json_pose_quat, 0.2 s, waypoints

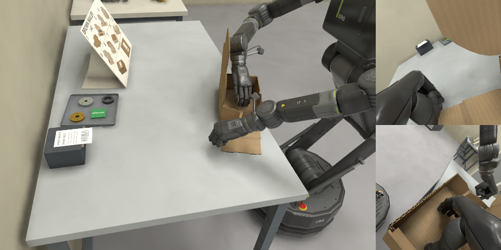R 416 -51 817, 0 0 -100, 3 100 0, 77, tips 15 2 125, 21 93 125, 4 94 125, -13 94 121, -28 95 107. L 608 186 815, 21 -21 -96, -96 14 -24, 0, tips 21 -44 80, 17 -48 124, 6 -44 74, -10 -40 66, -22 -38 59. Base. Camera 925 904 1551, -21 -73 -65, -97 24 4
{"right": {"position": [0.416, -0.051, 0.817], "rotation": [0.001, 0.014, 1.000, 0.001], "gripper": 0.077, "thumb": [0.015, 0.002, 0.125], "index": [0.021, 0.093, 0.125], "middle": [0.004, 0.094, 0.125], "ring": [-0.013, 0.094, 0.121], "little": [-0.028, 0.095, 0.107]}, "left": {"position": [0.608, 0.186, 0.815], "rotation": [0.012, -0.639, 0.755, -0.149], "gripper": 0.000, "thumb": [0.021, -0.044, 0.080], "index": [0.017, -0.048, 0.124], "middle": [0.006, -0.044, 0.074], "ring": [-0.010, -0.040, 0.066], "little": [-0.022, -0.038, 0.059]}, "base": [0.000, 0.000, 0.000]}

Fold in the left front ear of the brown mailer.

{"right": {"position": [0.416, -0.053, 0.820], "rotation": [-0.001, 0.017, 1.000, 0.007], "gripper": 0.078, "thumb": [0.015, 0.000, 0.125], "middle": [0.004, 0.093, 0.125], "ring": [-0.013, 0.095, 0.122]}, "left": {"position": [0.597, 0.192, 0.809], "rotation": [0.013, -0.639, 0.754, -0.150], "thumb": [0.022, -0.044, 0.080], "index": [0.017, -0.048, 0.125], "middle": [0.006, -0.044, 0.075]}}
